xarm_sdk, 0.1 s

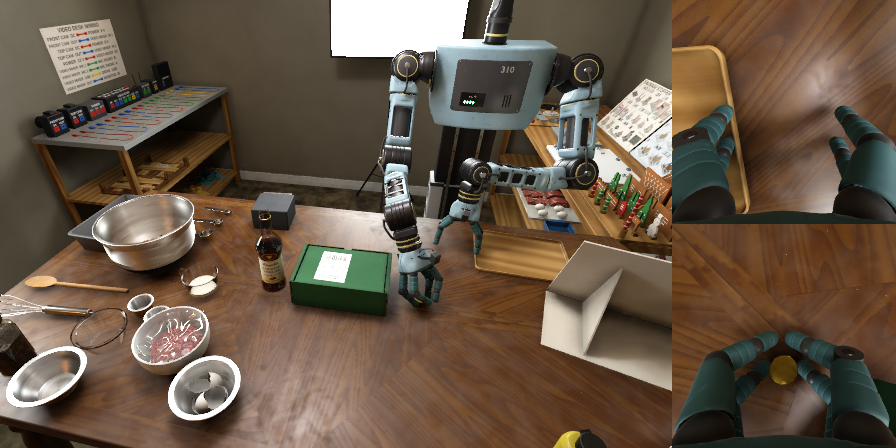R 589 -129 915, 39 38 -84, 71 -71 0, 6, tips 18 -13 128, 19 9 127, -19 21 131, -19 -21 131. L 335 -36 913, 24 -8 -97, -18 -98 4, 101, tips 19 59 131, 19 -58 132, -19 -63 130, -19 59 131. Base. Camera 1261 -219 1581, -81 -16 -56, -19 98 -1
right.set_servo_cartesian([589.4, -129.3, 914.9, 179.7, -33.0, 45.1])
right.set_gripper_position(45)
right.move_thumb(18.4, -13.1, 128.3)
right.move_index(18.6, 8.9, 126.9)
right.move_middle(-18.6, 20.7, 130.7)
right.move_ring(-18.6, -21.4, 130.6)
left.set_servo_cartesian([335.0, -36.3, 912.7, 177.8, -14.4, -9.6])
left.set_gripper_position(767)
left.move_thumb(18.8, 58.6, 131.1)
left.move_index(18.6, -58.4, 131.6)
left.move_middle(-18.6, -62.6, 129.9)
left.move_ring(-18.6, 59.3, 130.8)
base.move(0.0, 0.0, 0.0)

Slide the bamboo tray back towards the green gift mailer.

right.set_servo_cartesian([589.6, -129.5, 914.7, 179.7, -32.9, 45.1])
right.set_gripper_position(38)
right.move_thumb(18.4, -13.0, 128.2)
right.move_index(18.6, 7.9, 127.1)
right.move_middle(-18.6, 8.5, 126.5)
right.move_ring(-18.6, -9.4, 126.3)
left.set_servo_cartesian([333.9, -48.7, 911.1, 176.7, -14.7, -9.3])
left.set_gripper_position(765)
left.move_thumb(18.9, 59.3, 131.2)
left.move_index(18.6, -58.7, 131.5)
left.move_middle(-18.6, -45.6, 133.9)
left.move_ring(-18.6, 59.8, 130.5)
base.move(-0.1, -0.1, 0.0)
